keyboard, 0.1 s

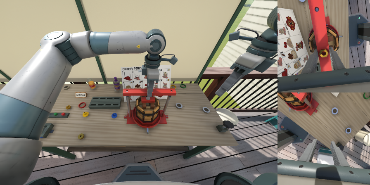R 372 289 288, -1 100 0, 86 0 51, 49. L 58 375 366, 0 100 0, 0 0 -100, 38. Base. Head -1 46. Camera 664, 0 72 69, 100 0 0

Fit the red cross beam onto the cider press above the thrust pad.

L> f2 x10
